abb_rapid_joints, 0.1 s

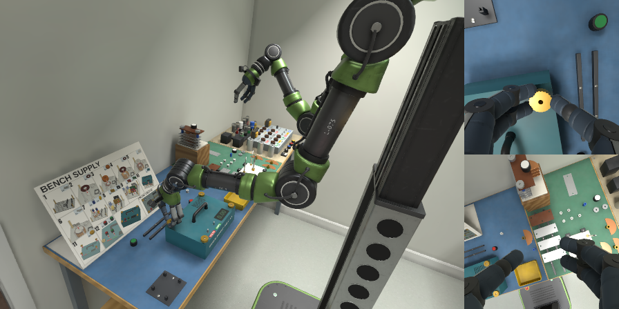R joints 17 12 128 48 -110 110, 534 -266 1243, 37 -4 -93, -26 -96 -6, 42, tips 0 -30 145, 12 29 147, -12 29 146. L joints 6 4 81 17 -50 151, 541 252 904, -3 2 -100, 96 -26 -4, 16, tips 0 18 145, 12 -14 146, -12 -16 146. Torso joints 828. Base. Camera 85 817 1556, 35 -82 -46, -90 -43 9
T_ROB_R: MoveAbsJ [16.7,11.9,127.6,47.6,-109.9,109.9], vmax, fine, tool0;
T_ROB_R: g_MoveTo 41.7;
T_ROB_R: Set_thumb [0.0,-29.9,145.3];
T_ROB_R: Set_index [11.5,29.0,146.9];
T_ROB_R: Set_middle [-11.5,28.8,146.4];
T_ROB_L: MoveAbsJ [6.5,3.8,81.2,16.5,-49.9,151.2], vmax, fine, tool0;
T_ROB_L: g_MoveTo 15.7;
T_ROB_L: Set_thumb [0.0,17.6,144.9];
T_ROB_L: Set_index [11.5,-14.2,146.4];
T_ROB_L: Set_middle [-11.5,-16.2,145.6];
Set_torso [827.7];
Set_base [0.0,0.0,0.0];

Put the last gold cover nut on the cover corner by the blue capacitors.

T_ROB_R: g_MoveTo 41.6;
T_ROB_R: Set_thumb [0.0,-30.1,145.3];
T_ROB_R: Set_index [11.5,28.7,146.9];
T_ROB_R: Set_middle [-11.5,28.6,146.2];
T_ROB_L: MoveAbsJ [6.5,3.8,81.1,16.6,-49.9,151.1], vmax, fine, tool0;
T_ROB_L: g_MoveTo 1.1;
T_ROB_L: Set_thumb [0.0,8.4,141.4];
T_ROB_L: Set_index [11.5,-5.7,143.5];
T_ROB_L: Set_middle [-11.5,-9.7,143.3];
Set_base [0.0,0.1,0.0];
